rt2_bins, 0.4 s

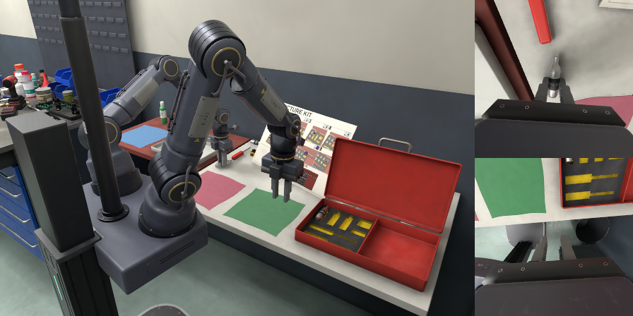R 332 -331 184, 0 0 -100, 16 -99 0, 26. L 576 188 20, 0 0 -100, -15 -99 0, 21. Base. Camera -366 -856 741, 63 63 -45, 70 -71 -2

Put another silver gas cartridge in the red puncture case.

0 128 128 128 128 128 128 194 125 126 142 128 128 130 252 128 128 128
